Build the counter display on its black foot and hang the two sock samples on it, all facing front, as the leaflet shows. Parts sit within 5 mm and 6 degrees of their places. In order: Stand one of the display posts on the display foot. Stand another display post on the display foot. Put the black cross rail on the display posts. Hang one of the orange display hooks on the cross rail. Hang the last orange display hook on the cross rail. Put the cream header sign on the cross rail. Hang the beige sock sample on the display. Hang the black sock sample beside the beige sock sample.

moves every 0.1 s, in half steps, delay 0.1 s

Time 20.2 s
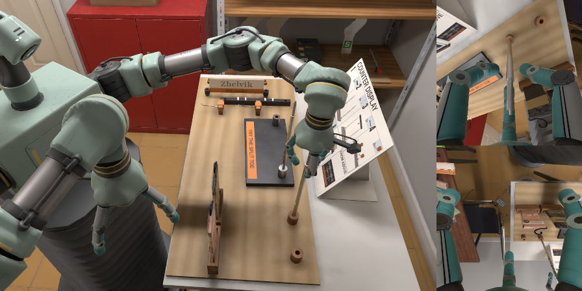C547 R456638337500600500556500583142t500418647i571541647m429541647e415600284 L552662386500600500493500400036t500526646i522487646m477487646e513613444

Lt500496500i496502500m504502500
hold
Li496502500m504502500
Lt500496500i496502500m504503500
Lt500496500i496502500m504503500
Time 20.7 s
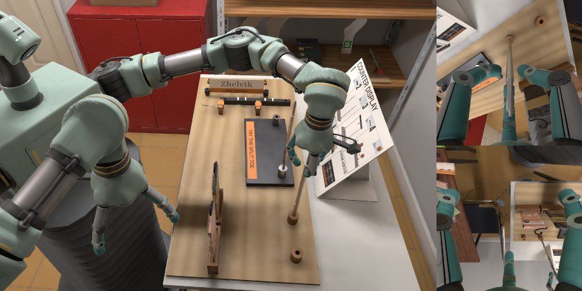C547 R456638337500600500556500583142t500418647i571541647m429541647e415600285 L552662386500600500493500400028t500522646i518489646m481489646e513613444

Li496502500m504503500
Lt500496500i496502500m504502500
Lt500496500i496502500m504502500
Lt500496500i496503500m504502500
Lt500496500i496503500m504502500
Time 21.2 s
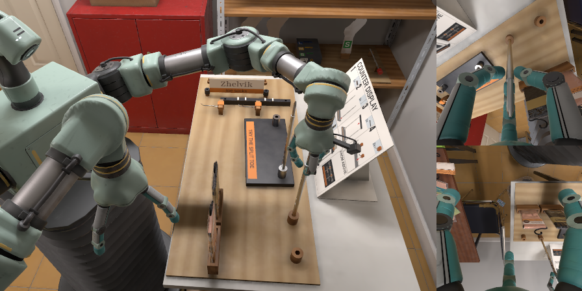C547 R456638337500600500556500583142t500418647i571541647m429541647e415600284 L552662386500600500493500400015t500516646i513492647m487492647e513613444

Lt500496501i496503500m504502500
Lt500496501i495503500m505503500
Lt500498499i496502498m504502498
Lt500493495i490506493m510506493
Lt500488492i484509488m516509488
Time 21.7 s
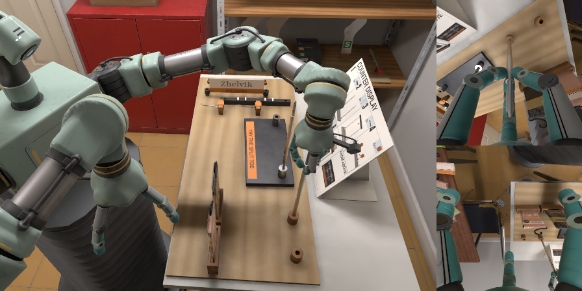C547 R456638337500600500556500583142t500418647i571541647m429541647e415600284 L552662386500600500493500400009t500513647i510494647m489494647e513613444

Lt500487492i483510488m517510488
Li484509489
Lm516509490
hold
hold
L497472499
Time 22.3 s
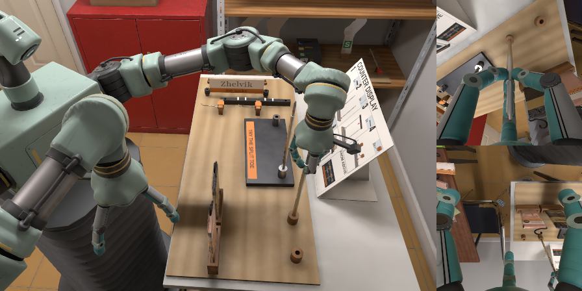C547 R456638337500600500556500583142t500418647i571541647m429541647e415600284 L552662386500600500493500400006t500512646i509495646m491494646e513613444

L498448501
L496422502499498498500
L497412508499496498500
L505412529500490500500
L516418555500484500500
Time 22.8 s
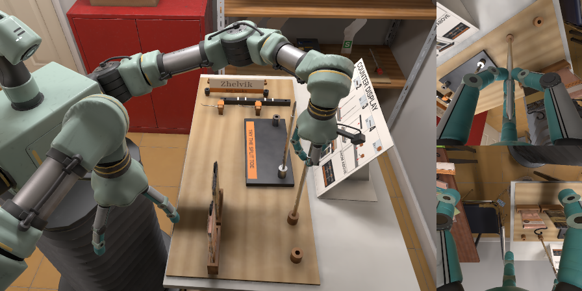C547 R456638337500600500556500583142t500418647i571541647m429541647e415600285 L553652387500600500494500400006t500512645i509495646m491494646e510606443

L526430588500478500500e488470526
L529442613500474500500
L528454632500472500500
L523462640500470500500i484508490m515510490
L515470642502470499500
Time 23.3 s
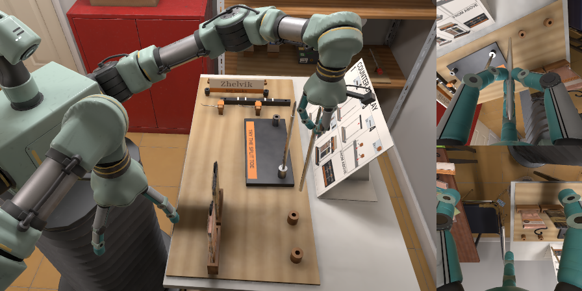C547 R456638337500600500556500583142t500418647i571541647m429541647e415600284 L558640403500600500508500400006t500512645i509495646m491494646e508601450

L511474642502470499500
L504478643502470499500
L501480645500472500500
L496482645500472500500
L492484645500472500500
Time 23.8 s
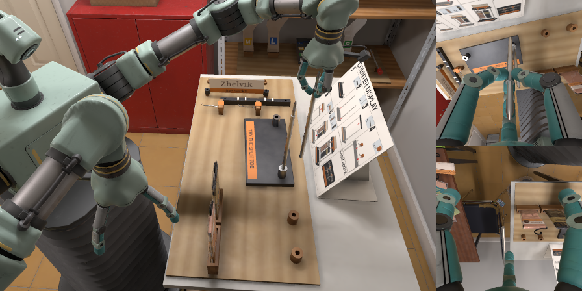C547 R456638337500600500556500583142t500418647i571541647m429541647e415600284 L561636431501600500528500404006t500512645i509495646m490495646e504599467

L487486645500470500500
L481488646500470500500
L476492644503470501500
L470496642503472501500
L463504641503472501500
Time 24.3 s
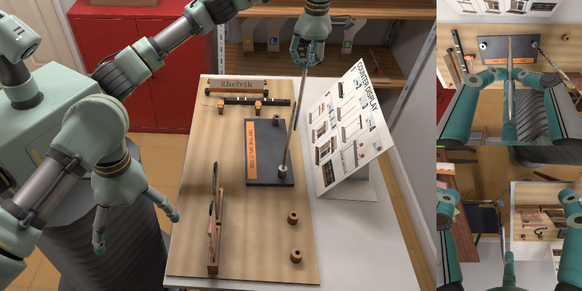C547 R456638337500600500556500583142t500418647i571541647m429541647e415600284 L560634460501600499546499411006t500512645i509495646m490495646e497600483

L459514637500472500500
L458528617500474500500
L462542590500476500500
L472554556
L483556529502490499500
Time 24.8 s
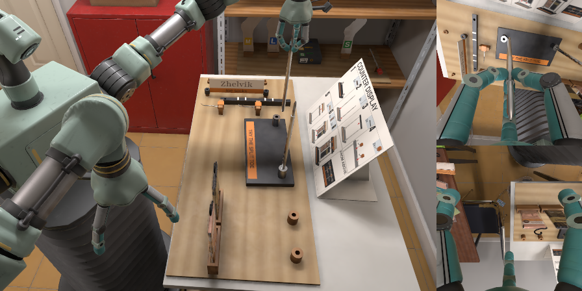C547 R456638337500600500556500583142t500418647i571541647m429541647e415600284 L553637485501600499562499421006t500512645i509495646m490495646e489606498

L491540509500494500500
L495520503
hold
hold
hold
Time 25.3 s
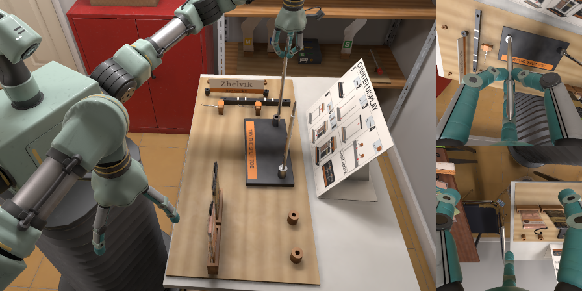C547 R456638337500600500556500583142t500418647i571541647m429541647e415600284 L552645489501600499566499425006t500512645i509495646m490495646e487613503

hold
hold
L495498498
L491498500
L487502500
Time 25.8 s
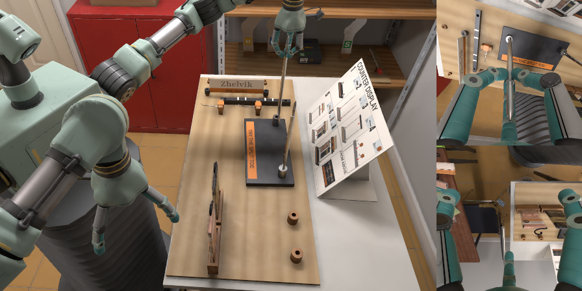C547 R456638337500600500556500583142t500418647i571541647m429541647e415600284 L552646489501600499566499425006t500512645i509495646m490495646e487613503

L485504501
L486506503
L489508501
L494508501
L496510500
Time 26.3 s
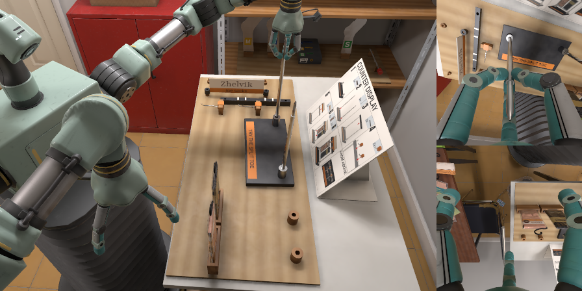C547 R456638337500600500556500583142t500418647i571541647m429541647e415600284 L550647489501600499566499425006t500512645i509495646m490495646e486615505

L496512500
L496512500
L496512500t500487493i485509490m515511490
L497510499501500502500
L499510498
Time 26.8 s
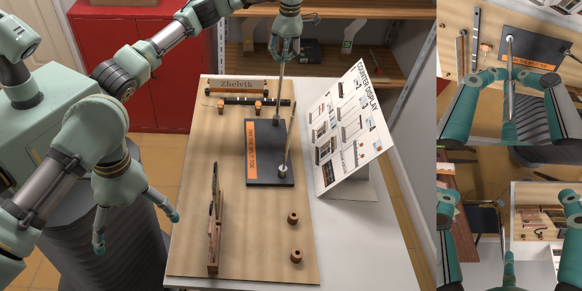C547 R456638337500600500556500583142t500418647i571541647m429541647e415600284 L550650489501600499566499425006t500512645i509495646m490495646e486617506

L501510497
L501510497501500502500
L499510498
L497510499
L497510499
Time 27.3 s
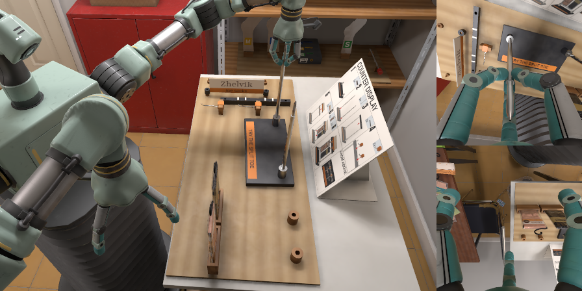C547 R456638337500600500556500583142t500418647i571541647m429541647e415600284 L551653489499600500566501425006t500512646i509495646m490495646e487618505

L497512499
L496512500
L495512498
L496510500
L496510500
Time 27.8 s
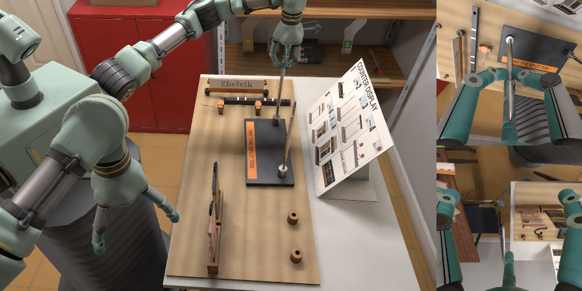C547 R456638337500600500556500583142t500418647i571541647m429541647e415600284 L551656489499600500566501425006t500512646i509495646m490495646e487620506

L496510500
L496512500
L496512500
L496514500
L496496500
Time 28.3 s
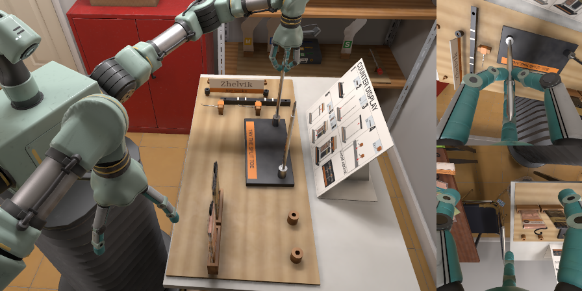C547 R456638337500600500556500583142t500418647i571541647m429541647e415600284 L551658488499600500566500425006t500512645i509495645m490495646e486621506

hold
hold
L496496502
hold
hold
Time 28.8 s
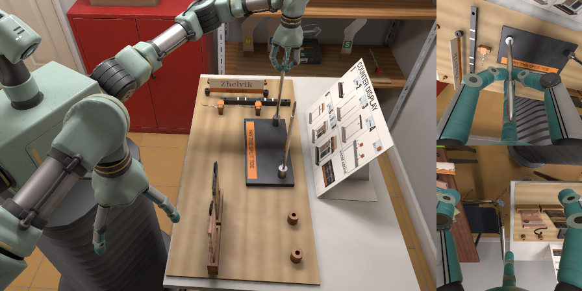C547 R457638337500600500556500583142t500418647i571541647m429541647e415600284 L551658489499600500566501425006t500512645i509495645m490495646e487621506

Lt500492496i491505495m509507494
Lt500499499i498501499m502501499
Lt500501500i501499500m499499500
Lt500502500i502499500m498499500
Lt500503500i503498500m497498500
Lt500506500i507496500m494497500
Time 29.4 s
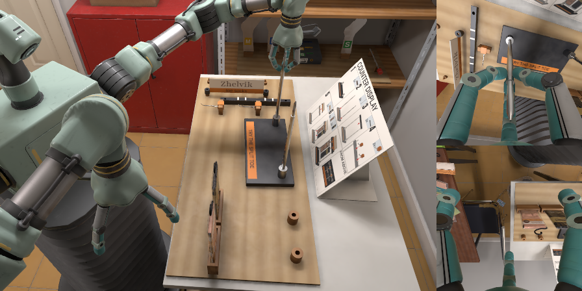C547 R456638337500600500556500583142t500418647i571541647m429541647e415600284 L551658489499600500566501425012t500515646i511494646m488493646e486621506

Lt500508500i508495500m492495500
hold
Lt500503501i504497501
L496496500t500501501
hold
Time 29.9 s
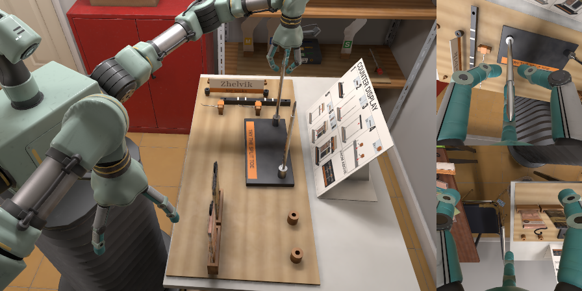C547 R456638337500600500556500583142t500418647i571541647m429541647e415600284 L551658489499600500566501425029t500523647i519489646m480489646e486621506

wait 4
L494496501
hold
hold
hold
L497470499
L499442498
L499418498
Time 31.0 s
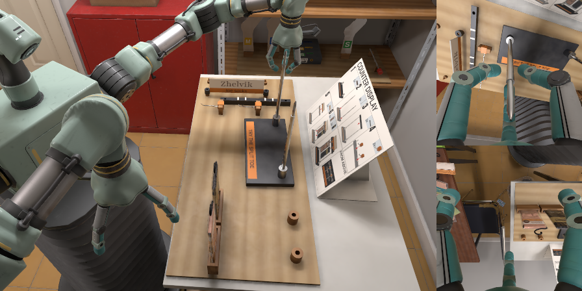C547 R456638337500600500556500583142t500418647i571541647m429541647e415600284 L551657489499600500566501425030t500523647i519489647m480488646e487619506

L498408496500502500500
L496410493500506500500
L496414482502510499500
L495430453502518499500
L492444421500526500500
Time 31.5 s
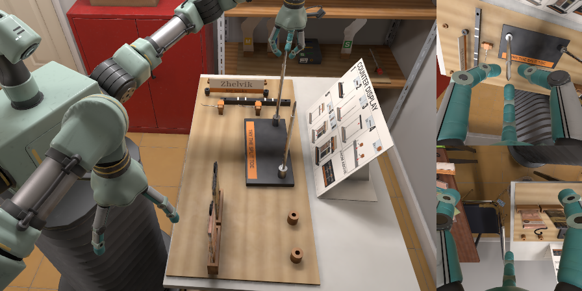C547 R456638337500600500556500583142t500418647i571541647m429541647e415600284 L551642488499600500564501423030t500523647i519489647m480488646e488609501

L483464390500536500500
L472478371500540500500
L458488362500542500500
L445494362500544500500
L433494366498544501500
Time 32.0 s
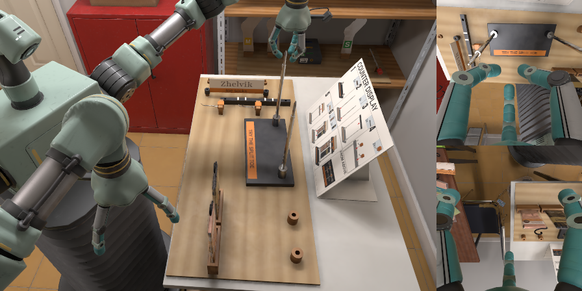C547 R456638337500600500556500583142t500418647i571541647m429541647e415600284 L547635465499600501543501410030t500523647i519489647m480488646e490603495

L422492369498544501500
L413490376498544501500
L405488382498544501500
L397484388498544501500
L390480396498544501500
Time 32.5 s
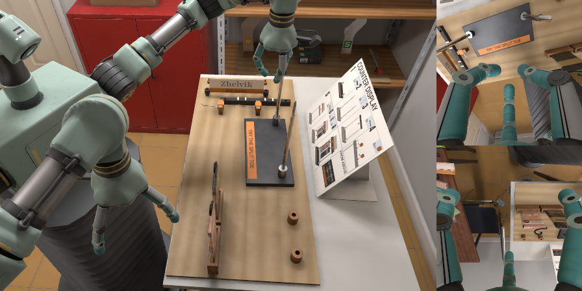C547 R456638337500600500556500583142t500418647i571541647m429541647e415600284 L532634441499600501514501401030t500523647i519489647m480488646e492601491

L385476403498542501500
L379474410498542501500
L377470414498544501500
L378468420498542501500e519478448
L390470427498538501500
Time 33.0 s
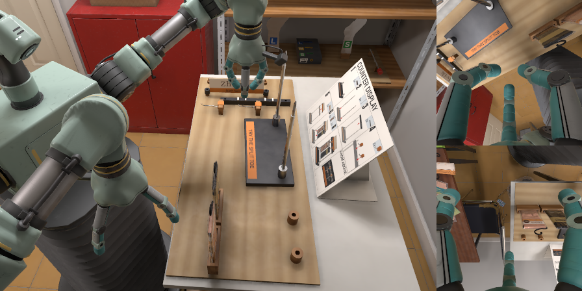C547 R456638337500600500556500583142t500418647i571541647m429541647e415600284 L510629422500600501485501401030t500523647i519489647m480488646e495597483

L410474435498532501500
L440482456498522501500
hold
hold
L495496498
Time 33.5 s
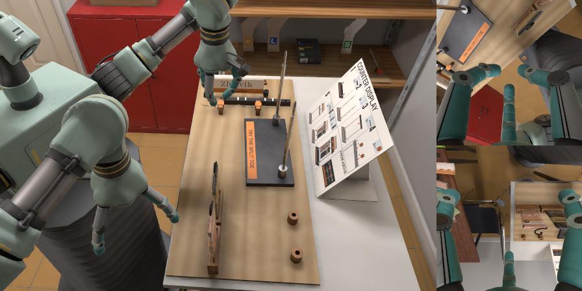C547 R456638337500600500556500583142t500418647i571541647m429541647e415600284 L496626412500600501468501405030t500523647i519489647m480488646e497594477

hold
hold
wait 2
L496498497
hold
hold
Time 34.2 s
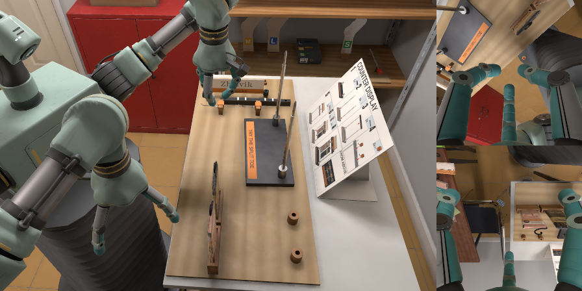C547 R456638337500600500556500583142t500418647i571541647m429541647e415600284 L496626412500600500467500405030t500523647i519489647m480488646e497594477

L497498499
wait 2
B499503505
B495512518
B490523537
B484534553
B481540562
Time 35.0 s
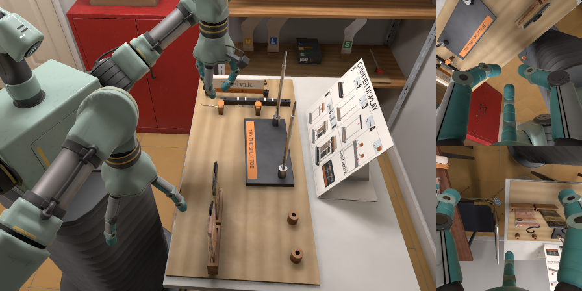C547 R463638350500600501548499588142t500418647i571541647m429541647e427600296 L496626428500600501476501403030t500523647i519489647m480488646e491594495

B481541563
B484536557
B488527543
L496494478 B493514524
hold
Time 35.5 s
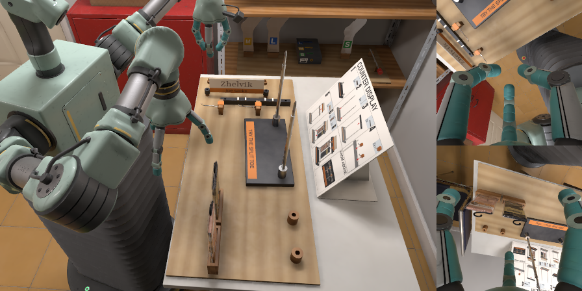C547 R472637384500600499533501594142t500418647i571541647m429541647e445600319 L492626467500600499492499400030t500523647i519489647m480488646e478594526

hold
hold
hold
hold
hold
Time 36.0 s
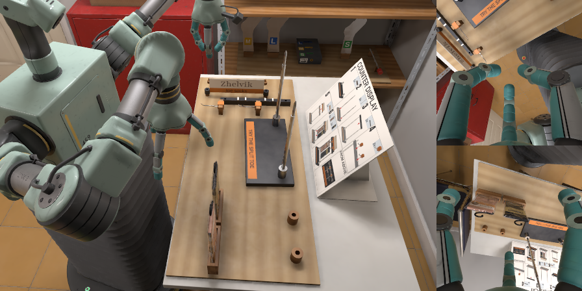C547 R473638382500600500533500594142t500418647i571541647m429541647e446600321 L492626465500600500493500400030t500523647i519489647m480488646e476594528

hold
hold
hold
hold
hold
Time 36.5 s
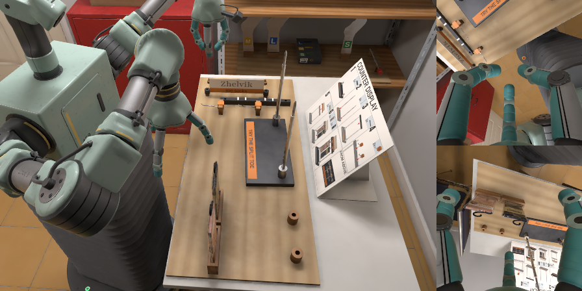C547 R472638382500600500533500594142t500418647i571541647m429541647e446600321 L492626465500600500493500400030t500523647i519489647m480488646e476594528

hold
R487486482 L506518517t500505500i505497500m496498501
R478474460 L516542532
R464460428 L529572550
R454454407 L537590564i502499500m498499500
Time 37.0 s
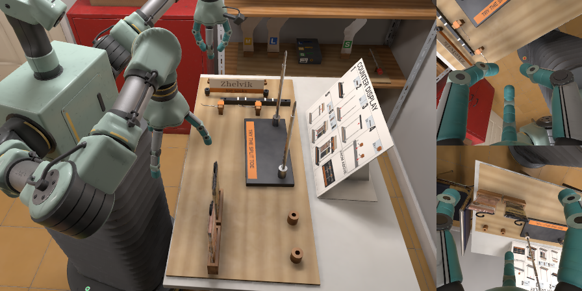C547 R470635378500600500533500595142t500418647i571541647m429541647e442599318 L494631469500600500493500400038t500527647i524486647m477487647e475598532

R447452393 L540602572
R445456389 L543606577
R448462401 L543608577
R457470419 L543608577
R471480447 L543608577
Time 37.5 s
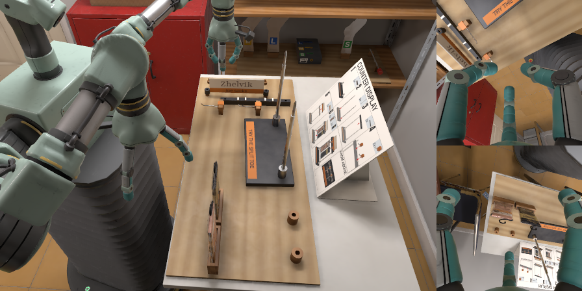C547 R461627360500600500533500594142t500418647i571541647m429541647e427595306 L502650483499600500493500400040t500528647i524486647m476486647e472610541

R484488472 L544608579
L545608581
L547606581
L546606584
L546602584
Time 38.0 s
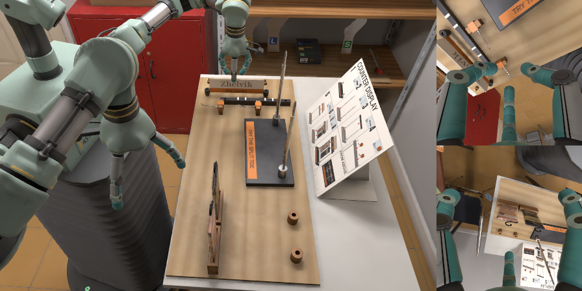C547 R459626355500600500533500594142t500418647i571541647m429541647e420594303 L512672498499600500493500400040t500528647i524486647m476486647e467624549

L546602584
L546600584
L548602583
L547602581
L545606576
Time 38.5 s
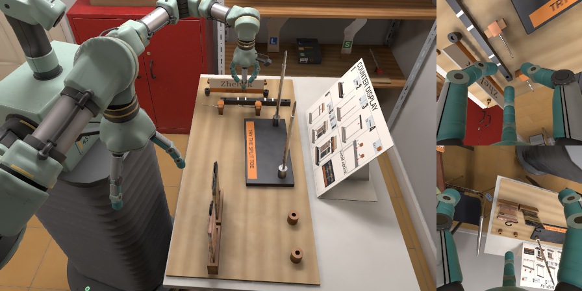C547 R459626355500600500533500594142t500418647i571541647m429541647e420594303 L522692515499600500493500400040t500528647i524486647m476486647e463631553

L539608570
L529602553
L517590534
L506560517
R496498497
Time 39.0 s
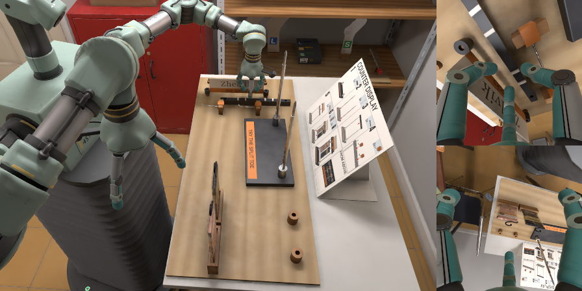C547 R459626355500600500533500594142t500418647i571541647m429541647e420594303 L529713526499600500493500400040t500528647i524486647m476486647e465636551

L498508501499498498500
hold
hold
hold
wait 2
R495496498
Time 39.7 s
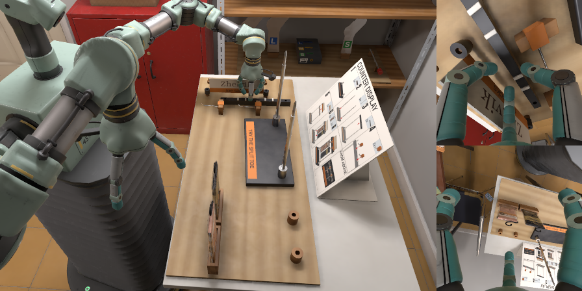C547 R459626355500600500533500594142t500418647i571541647m429541647e420594303 L529716527500600500493500400040t500528647i524486647m476486647e466637551

L500494500
hold
hold
L497496499
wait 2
L496512496e509498496
L497528495e513502494
